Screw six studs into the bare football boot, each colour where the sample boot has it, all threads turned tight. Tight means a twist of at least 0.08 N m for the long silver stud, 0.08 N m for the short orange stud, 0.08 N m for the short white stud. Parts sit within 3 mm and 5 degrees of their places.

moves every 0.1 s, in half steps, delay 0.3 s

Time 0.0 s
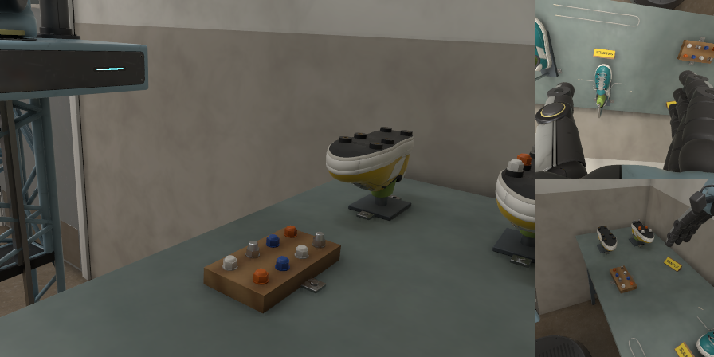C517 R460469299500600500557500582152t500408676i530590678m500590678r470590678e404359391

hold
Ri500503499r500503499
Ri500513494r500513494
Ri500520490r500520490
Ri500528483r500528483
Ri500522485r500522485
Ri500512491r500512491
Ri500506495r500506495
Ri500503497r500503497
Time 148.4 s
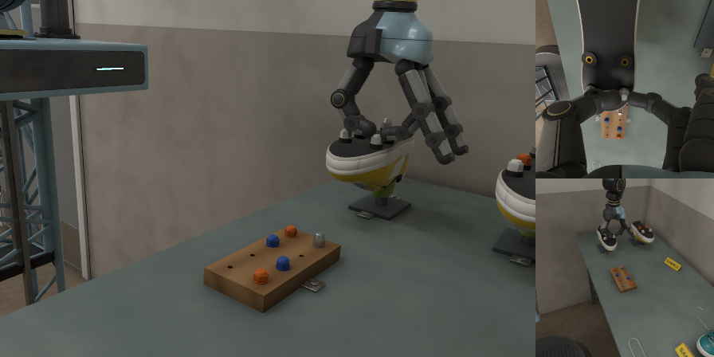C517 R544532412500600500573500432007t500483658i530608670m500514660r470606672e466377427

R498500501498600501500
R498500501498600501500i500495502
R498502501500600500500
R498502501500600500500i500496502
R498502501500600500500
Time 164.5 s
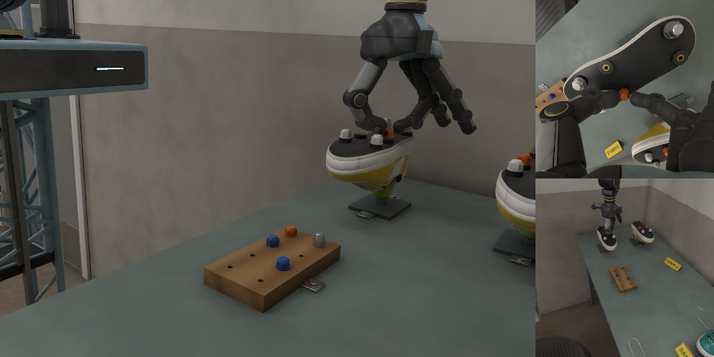C517 R551531422500600499593500536014t500480658i530624657m500518660r470624657e469380423

Rt500501500m500499500
R499500498500502500500t500505500m500495500
R499500498500504500500
R500500500500514500500m500495500
R500500500500526500500t500500499m500499499
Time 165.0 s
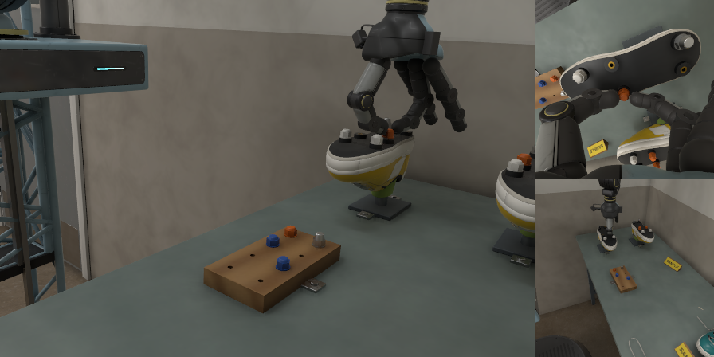C517 R551531422500600500589500546014t500480658i530624657m500518660r470624657e469380421

R500502500500556500500t500501498i500498502m500496497r500498502
R500502500500584500500t500502498i500493506m500495497r500493506
R500500500500598500500
R499500498500602500500t500503499i500492506m500494498r500492506
R499500498500602500500t500504498i500492506m500493497r500492506e500502551
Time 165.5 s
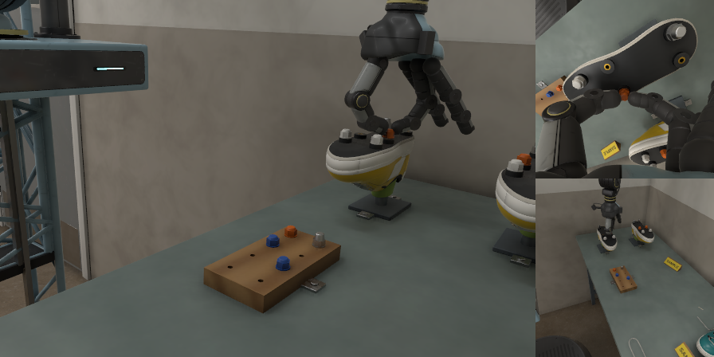C517 R551531422500600500597500525009t500483658i530624657m500515660r470624657e470380424

R499500498500602500500i500492506r500492506
R499500498500602500500i500492505r500492505
R499500498500600500500i500492505r500492505
R499500498500600500500i500492505r500492505
R497500500498602501500i500492505r500492505
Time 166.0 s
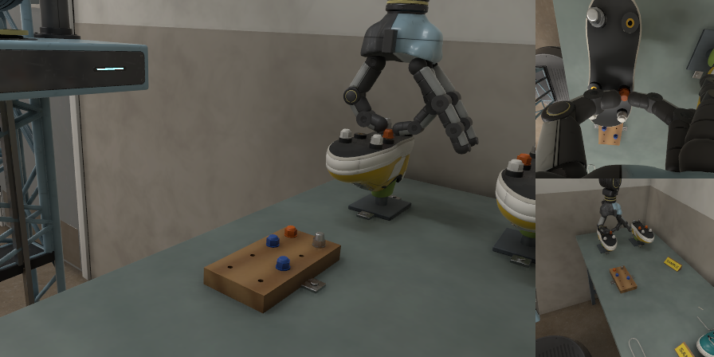C517 R551531422500600500577500436009t500483658i530613667m500515660r470612667e470381436

R497500500498602501500i500492504
R497500500500600500500
R497500500500598500500
R497500500500598500500i500496501
R497502500498596501500e502520554
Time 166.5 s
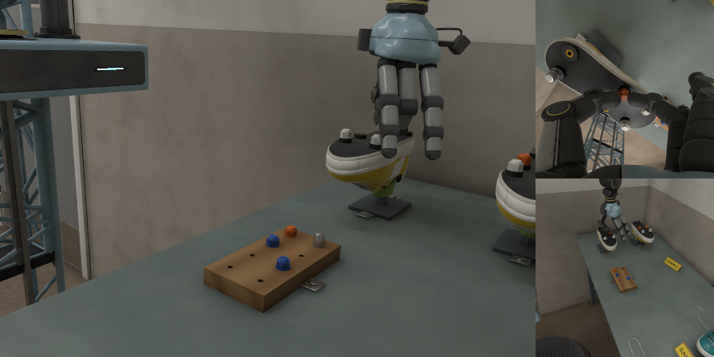C517 R551531422500600500493500400009t500482658i530600674m500514660r470601674e470383448

R498502501498596501500
R498502501500598500500
R498502501500598500500
R498502501500596500500
R498502501500596500500
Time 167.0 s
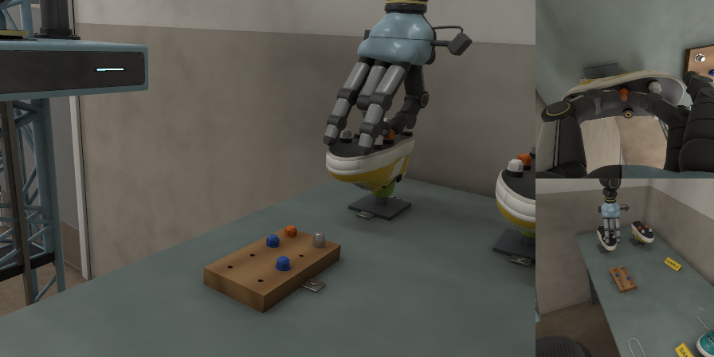C517 R550531422500600500417500445009t500482658i530594676m500514660r470599675e471387461

R498502501500594500500e507532553
R498502501498564501500
R500502500498526501500
hold
hold
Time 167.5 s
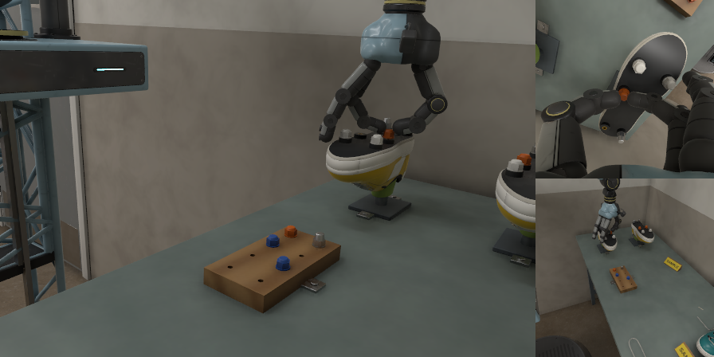C517 R550531422501600500405500531008t500482658i530594676m500514660r470599675e472393474

R500500500t500503498m500496498
R500498500500494500500t500501500m500499500
R500496500500484500500t500499500m500501500
R499494498500470500500
R499494498500444500500t500498500m500502500
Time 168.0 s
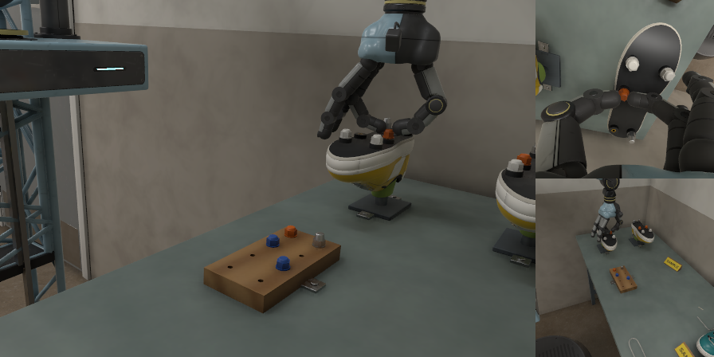C517 R550531422500600499409500542009t500482658i530594676m500514660r470599675e472395476

R499496498500420500500t500498500i500513493m500504500r500512493
R500498500500406500500i500517491r500515491
R500498500500402500500i500522488r500514491
R502498499500400500500i500515491r500509493
R500498497500400500500i500512491r500506495
